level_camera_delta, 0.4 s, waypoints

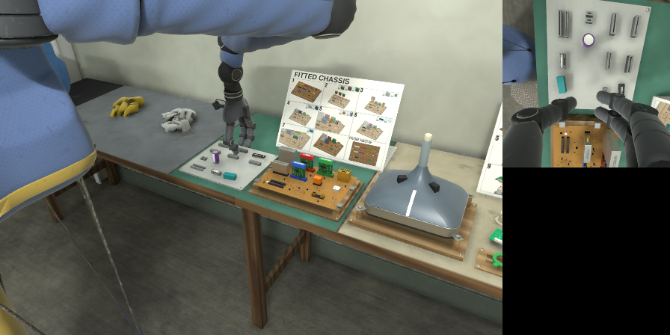R -79 648 1184, 3 100 4, 53 -5 85, 32, tips 0 -28 176, 15 27 178, -15 26 178. Base. Camera 1520, -3 53 85, 100 6 0

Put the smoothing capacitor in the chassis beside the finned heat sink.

R407512553496501502499t500500500i500499500m500499500 B500500500
